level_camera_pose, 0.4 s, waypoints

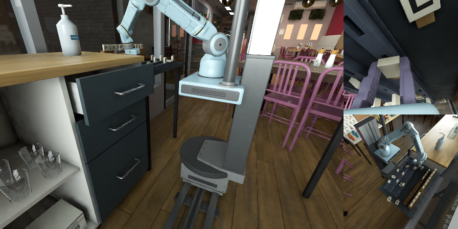R -271 145 1170, 12 98 17, -83 1 55, 31. Base. Camera 982, 1 42 91, 100 -3 0
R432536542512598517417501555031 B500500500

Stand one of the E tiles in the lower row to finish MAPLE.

R432535542511598516417500555021
